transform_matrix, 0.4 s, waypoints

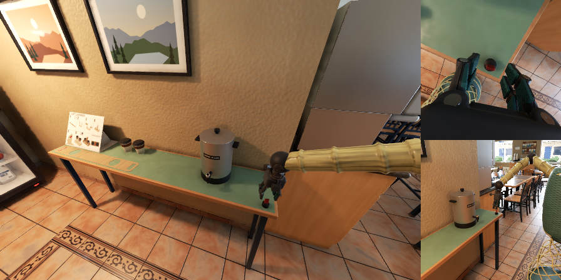R 684 -77 869, 13 3 -99, 21 -98 0, 56. Base. Camera 135 31 1454, 82 30 -50, 34 -94 0
matrix: 0.968 0.213 0.133 0.684 0.211 -0.977 0.029 -0.077 0.136 0.000 -0.991 0.869; gripper: 0.056
base: 0.000 0.000 0.000

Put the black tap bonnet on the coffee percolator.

matrix: 0.967 0.214 0.140 0.681 0.212 -0.977 0.031 -0.080 0.143 0.000 -0.990 0.807
